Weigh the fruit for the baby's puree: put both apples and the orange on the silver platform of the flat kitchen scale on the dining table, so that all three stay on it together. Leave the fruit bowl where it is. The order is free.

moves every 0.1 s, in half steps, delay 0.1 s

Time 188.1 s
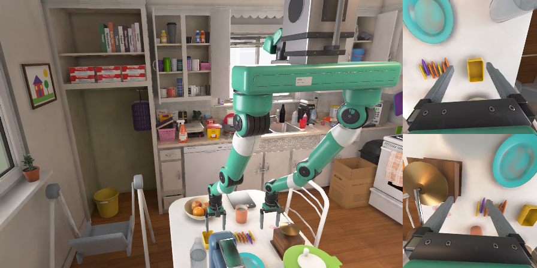C518 R585725519500600500401500483080e613621485 L511726515500600500401500483080e526621474

hold
R491494510503500503500 L494498509504494499500
R475486525509498506500 L486494523513486499500
R454470544515496512500 L470488544523472498500
R435454562522492518500 L453480562532462496500
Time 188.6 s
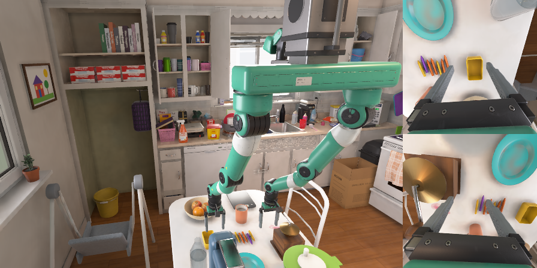C518 R583724521498600503402499482080e613621485 L510725517500600504402501479080e525621474

R421436575527490523500 L436472574541452494500
R413422581532490527500 L421462581547444495500
R411408582534490527500 L410454578551440494500
R412398579536490528500 L403446572553438495500
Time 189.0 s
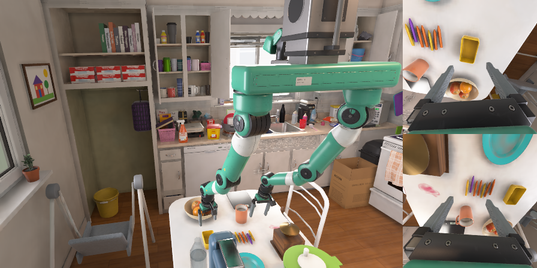C518 R570714533485597517403489476080e614622483 L499720529499596526412512454080e522622472

R413388575536490528500 L395440564552438497500
R416384569536490528500 L391434555552438497500
R422378565536492530500 L388430544552438497500
R427372560536492530500 L384426532552438497500
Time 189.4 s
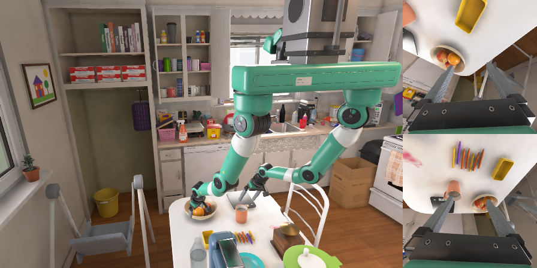C518 R556695545469588535408480468080e615623481 L482710540487585551433531432080e519623468

R433366553536492528500 L383422520552438497500
R436360548536492528500 L384418510555438495500
R440358540536492528500 L385416497555438495500
R445354536536492528500 L389416484553438495500
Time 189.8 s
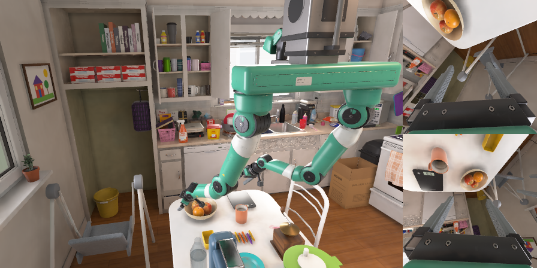C518 R545673554454573550413473459080e615624480 L463698543468567567460554426080e518624464

R451352531536492528500 L391414472553438495500
R456348528536494528500 L394416463555438495500
R461348523536494528500 L401418452555440494500
R464346520536494528500 L405422443555440494500
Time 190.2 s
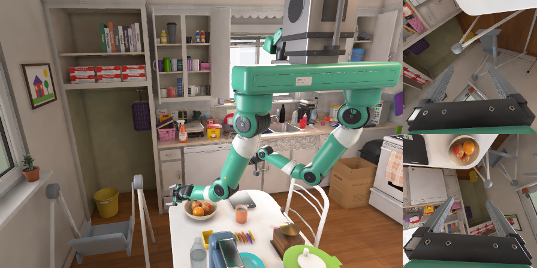C518 R536649559441554560419469450080e615624479 L445684539446548569487577437080e518625459

R469344515537494526500 L410424432555440494500
R472342511537496526500 L416430423555440494500
R478342507537496526500 L425436415555440494500
R481340503537496526500 L431440408555442494500
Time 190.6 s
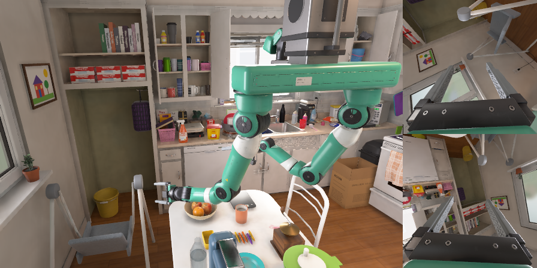C518 R531623561433532567426469441080e614624479 L430671528425530559508593464080e519626456

R485340500537496526500 L439448400556442492500
R488340497538496528500 L444452395556440492500
R491340496539498526500 L452460391556440492500
R494340492539498526500 L457468386554440491500
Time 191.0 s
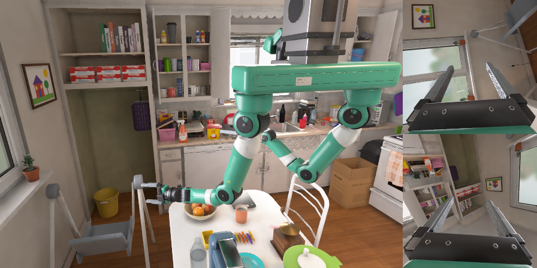C518 R529597561429507570432471433080e612622481 L420663511410518539519598500080e521627454

R496340491537498526500 L464474381553440493500
R499340489537500526500 L469478379553440493500
R501340488537500526500 L478484377553438493500
R502340484537500526500 L482490376553438493500
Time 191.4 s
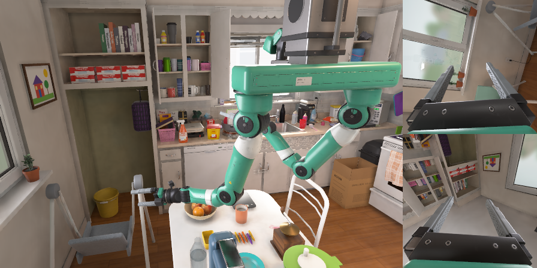C518 R528570560429482568436476427080e608620485 L414658492402515512518591536080e522627452

R503342482537500526500 L490496378551438493500
R505342481537502526500 L494500379551438493500
R505342481537502526500 L500502380551436494500
R505342479537502526500 L505504382549434494500
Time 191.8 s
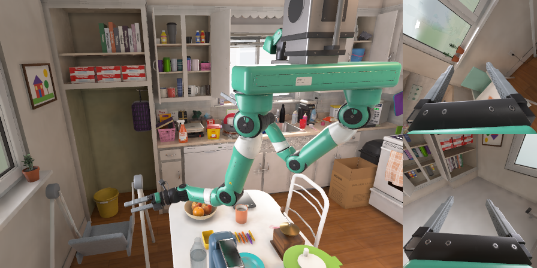C518 R529544557434458562439483423080e602614489 L412658471404520482503575566080e521627452

R505344479535504523500 L511506385549434494500
R508346477535504523500 L516508389549434494500
R510346476533504523500 L519508393549434494500
R511346474531504522500 L524506399547434495500
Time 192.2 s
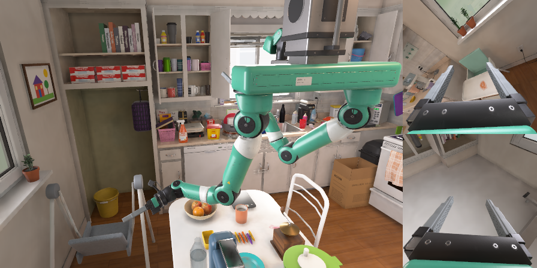C518 R529518554442438553439491421080e594606495 L414659452416532456478554581080e519627452

R512346470529504522500 L527504404547434495500
R512348468529506522500 L530502408547434495500
R515354467528506521500 L530498415547434495500
R517362467526506519500 L531494419547434495500
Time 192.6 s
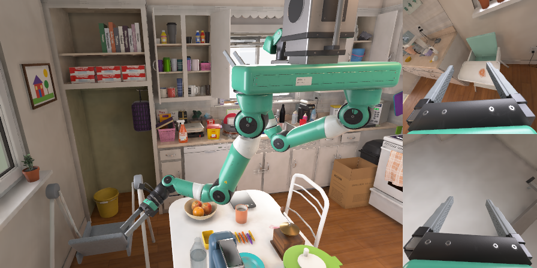C518 R531492549452423542438496422080e586594501 L419660436437549439448533579080e514625452

R516382471521504516500 L532486424549434496500
R515404475517504513500 L531482427549434496500
R511436482510502509500 L530472429550436498500
R507464489 L530464431550436498500
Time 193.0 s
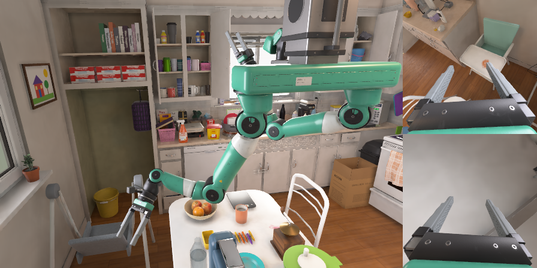C518 R534473544460414533436500423080e581581505 L424658423462568437422514561080e506623450

L528454431549438500500
L526446432547442502500
L524444438541450502500
L520446447532460502500
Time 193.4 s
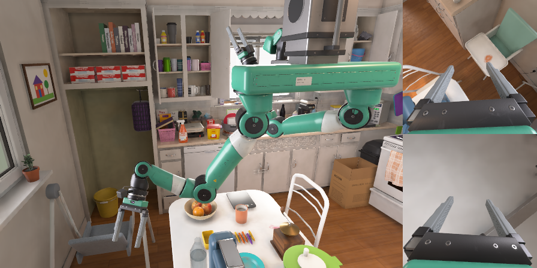C518 R534470543462414532436500424080e580578505 L429650412482584449405500533080e497618444

L516460463522472502500
hold
L504492491
hold
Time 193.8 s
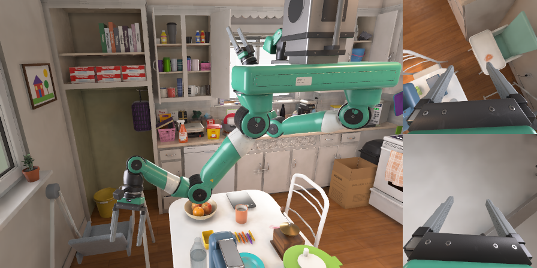C518 R534470543462414532436500424080e580578505 L431644406488590457402495517080e491614438

hold
L500500500500500500500
hold
B501500495
B502500488
B502500480
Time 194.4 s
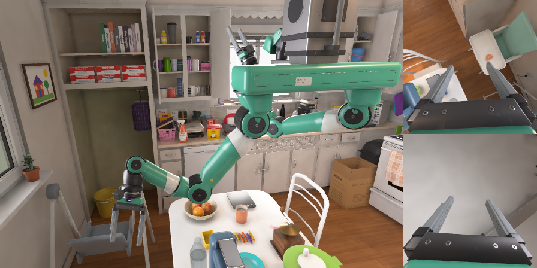C518 R535470544462414533435500424080e580578505 L431644407488590458402495518080e491614438

B503500472
B504500464
B506501456
B507501449
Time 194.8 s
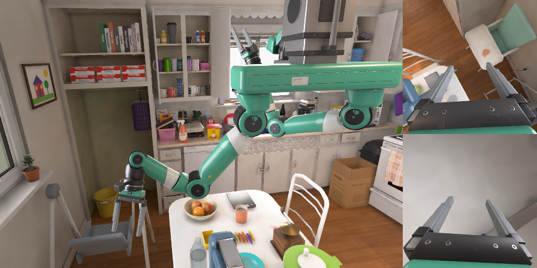C518 R542470549464414536429500429080e584578507 L428644420485590459403495525080e490614447

B507500443
L500500500 B508500437
B508500432
B509501427
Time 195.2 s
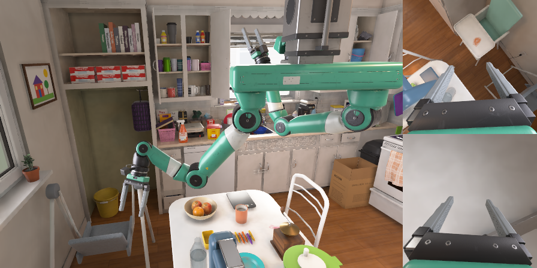C518 R558470558471414541419500442080e593578509 L424644449479590461409496541080e490614466

B510500423
B510500420
B510500418
B511501416
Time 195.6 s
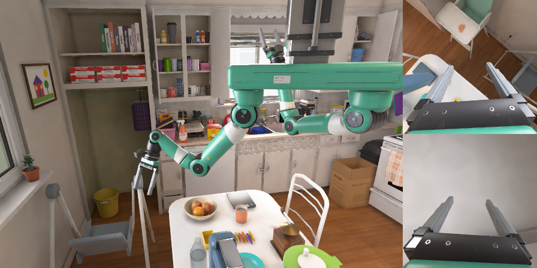C518 R582470565480414546408500461080e606578510 L428644490470590467420496560080e495614491

B511501415
B511500415
B510500415
B510500417
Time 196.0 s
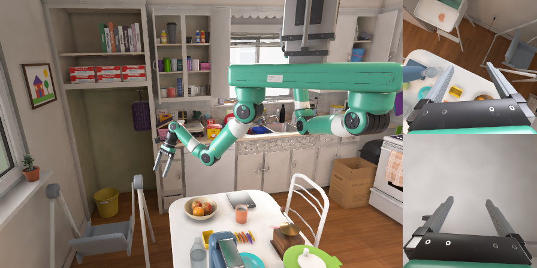C518 R610470567493414550401500485080e619578508 L442644532463590476437496578080e507614517

B510500419
B510500422
B510500426
B509500431
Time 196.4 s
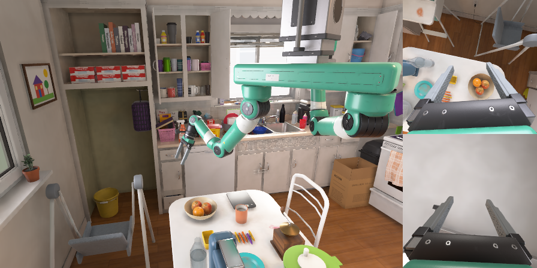C518 R637470562505414550400500509080e631578503 L465644569458590485458496591080e525614538

B507499436
B506498441
B505497448
B504498455
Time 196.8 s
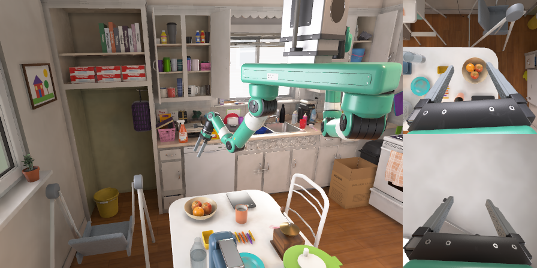C518 R657470553514414548404500528080e640578496 L490644593456590493476496597080e543614551

B504499462
B503499469
B503499477
B502499486
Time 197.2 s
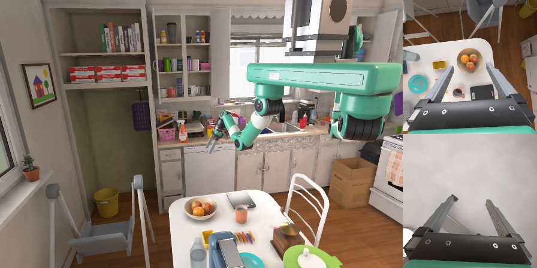C518 R668470545520414546408500539080e645578490 L507644604456590499488496599080e554614556

B501500494
hold
hold
R500502500 L500502500
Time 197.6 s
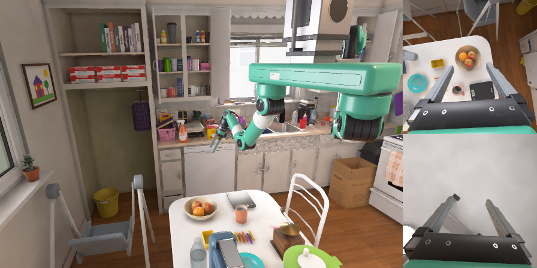C518 R671470543521414546409500542080e646578489 L511644606456590500490495599080e557614557

R500506500e500506500 L500506500e500506500
R500514500e500514500 L500514500e500514500
R500524500e500524500 L500524500e500524500
R500532500e500532500 L500532500e500534500
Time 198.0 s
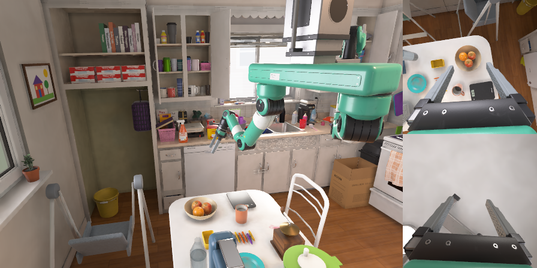C518 R671471543521414546409500542080e646579489 L511645606456590500490495599080e557615557

R500542500e500542500 L500542500e500542500
R500550500e500550500 L500550500e500550500
R500558500e500558498 L500558500e500556498
R500566500e499564498 L500566500e501558496
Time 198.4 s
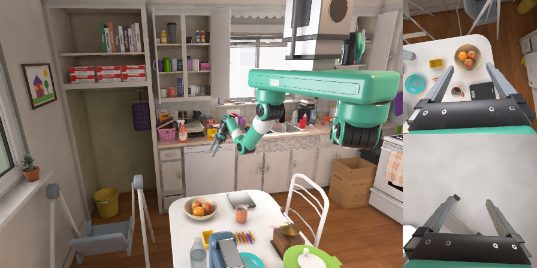C518 R671478543521414546409500542080e646585489 L511651606456590500490495599080e557621557

R500562500e499562498 L500562500e501558496
R500560500e500560498 L500560500e500556498
R500554500e500556500 L500556500e500556500
R500554500e500556500 L500556500e500556500
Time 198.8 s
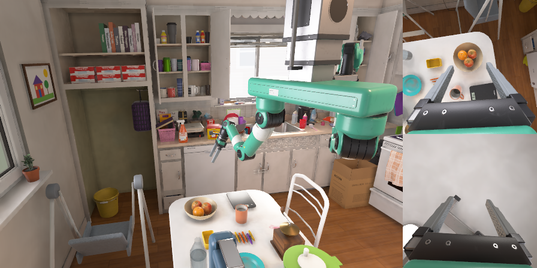C518 R671488543521414546409500542080e646595489 L511662606456590500490495599080e557631557

R500554500e500554500 L500556500e500556500
R500556500e500556500 L500556500e500556500
R500558500e500558500 L500556500e500556500
R500556500e500556500 L500554500e500556500
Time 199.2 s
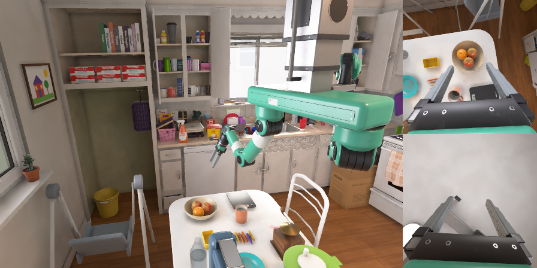C518 R671497543521414546409500542080e646605489 L511671606456590500490495599080e557640557

R500556500e500556500 L500556500e500556500
R500554500e500554500 L500554500e500554500
R500552500e500554500 L500554500e500554500
R500554500e500556500 L500556500e500554500
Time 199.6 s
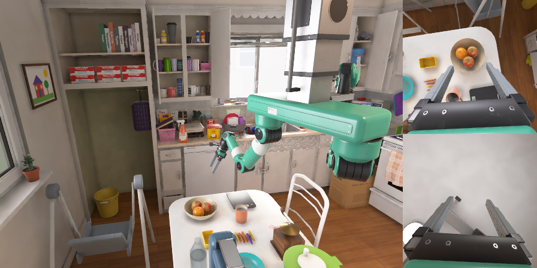C518 R671507543521414546409500542080e646614489 L511680606456590500490495599080e557649557

R500554500e500554500 L500554500e500554500
R500554500e500554500 L500554500e500554500
R500552500e500552500 L500552500e500554500
R500554500e500556500 L500554500e500554500
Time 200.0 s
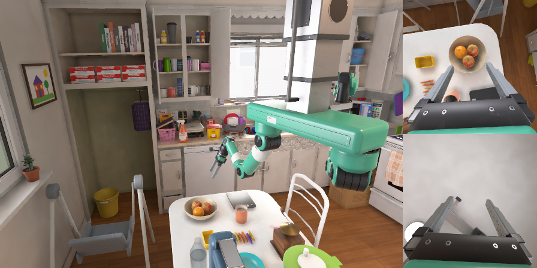C518 R671516543521414546409500542080e646623489 L511689606456590500490495599080e557658556

R500554500e500554500 L500554500e500554500
R500554500e500554500 L500552500e500554500
R500554500e500554500 L500554500e500554500
R500556500e500556500 L500554500e500554500
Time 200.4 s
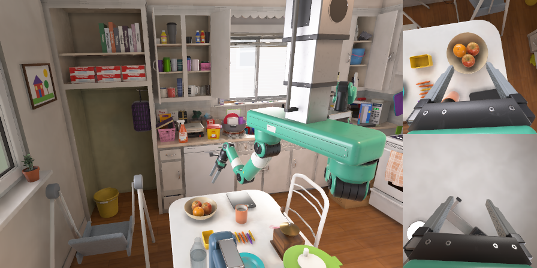C518 R671524543521414546409500542080e646632489 L511698606456590500490495599080e557667556

R500556500e500556500 L500556500e500554500
R500552500e500552500 L500552500e500554500
R500554500e500554500 L500554500e500554500
R500552500e500552500 L500552500e500554500
